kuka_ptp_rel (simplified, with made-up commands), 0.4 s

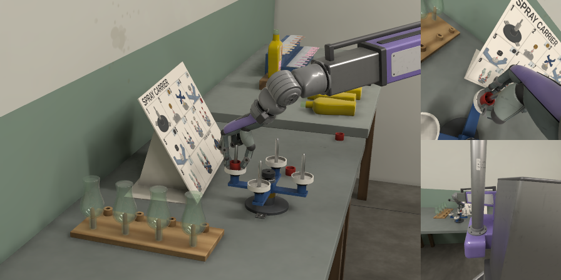R joints -42 81 123 -33 -61 63, 605 398 108, 0 0 -100, 98 -17 0, 25, tips 14 27 122, 24 66 123, 6 67 123, -8 29 64, -18 31 57. Torso joints 701. Base. Camera 207 1932 720, 27 -90 -33, -96 -30 2

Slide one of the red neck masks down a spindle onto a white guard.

PTP_REL {A1 0.02, A2 2.13, A3 -3.0, A4 0.63, A5 -1.78, A6 -1.32}
GRIP(43.2)
SET_thumb({thumb_x 0.2, thumb_y -2.8, thumb_z -0.2})
SET_index({index_x 0.2, index_y 4.6, index_z -0.7})
SET_middle({middle_x 0.0, middle_y 4.1, middle_z -0.2})
SET_ring({ring_x 0.0, ring_y 0.8, ring_z 7.0})
SET_little({little_x 0.6, little_y -0.3, little_z 9.4})
